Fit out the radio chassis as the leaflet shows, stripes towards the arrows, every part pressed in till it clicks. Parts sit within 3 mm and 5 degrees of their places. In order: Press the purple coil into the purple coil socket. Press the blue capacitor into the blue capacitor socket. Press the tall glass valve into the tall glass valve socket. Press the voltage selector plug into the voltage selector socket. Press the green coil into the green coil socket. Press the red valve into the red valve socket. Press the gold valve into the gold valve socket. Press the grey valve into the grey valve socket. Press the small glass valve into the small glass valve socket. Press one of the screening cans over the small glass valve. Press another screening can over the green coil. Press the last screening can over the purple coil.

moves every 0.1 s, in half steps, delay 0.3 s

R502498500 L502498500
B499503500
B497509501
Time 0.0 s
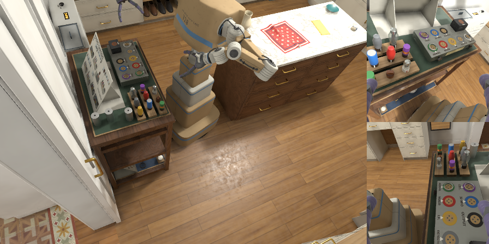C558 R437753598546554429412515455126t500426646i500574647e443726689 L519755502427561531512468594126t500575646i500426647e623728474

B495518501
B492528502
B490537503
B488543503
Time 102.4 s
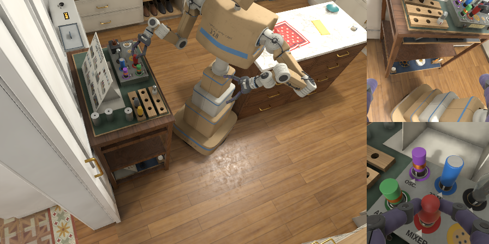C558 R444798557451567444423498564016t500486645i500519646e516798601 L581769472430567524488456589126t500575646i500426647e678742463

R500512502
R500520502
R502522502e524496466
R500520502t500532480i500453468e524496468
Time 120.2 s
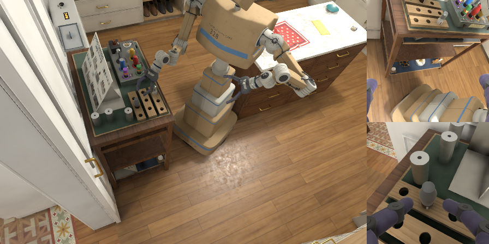C558 R458800484451567445426500567036t500473646i500526646e516784571 L581769472430567524488456589126t500575646i500426647e678743463

R479524478502496498500
R486516485t500506500i500495500
R493510493500498500500
R496502499t500506500i500495500
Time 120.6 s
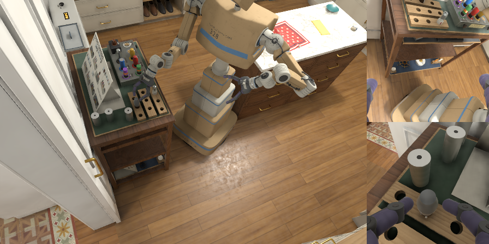C558 R453806479454571446423499564036t500473646i500526646e516779566 L581769472430567524488456589126t500575646i500426647e678743463

Rt500506500i500495500
R499498504t500506500i500495500
Rt500506500i500495500
Rt500507497i500490497
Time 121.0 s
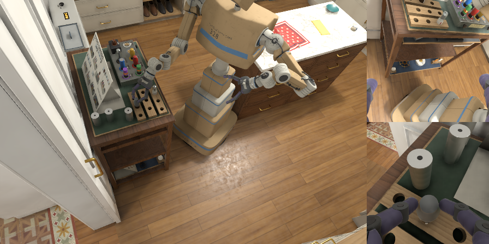C558 R452808477455571446423499563023t500481646i500521646e515777565 L581769472430567524488456589126t500575646i500426647e678742463

Rt500520490i500471486
Rt500530482i500456472
Rt500532479i500453467
Rt500532480i500453467
R499492504t500531481
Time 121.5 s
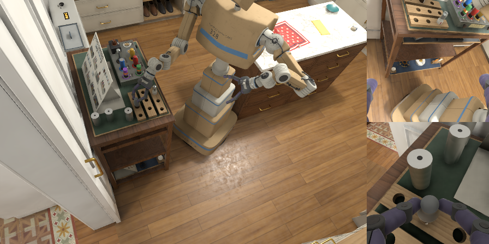C558 R452808477455571445423499563018t500485646i500519646e515777565 L581769472430567524488456589126t500575646i500426647e678743463

R499474504i500452467
R497452504
R492424511498504500500
R482402519496506501500
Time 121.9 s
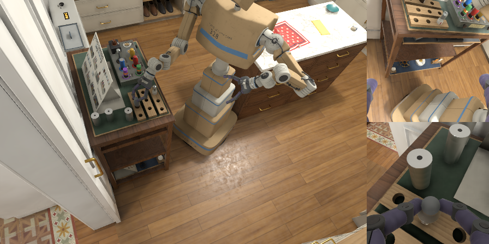C558 R452807477455571446423499563016t500486645i500519646e515777564 L581769472430567524488456589126t500575646i500426647e678743463

R479394529495506503500
R475394540495504505500
R473410562495504505500
R473430585493504505500
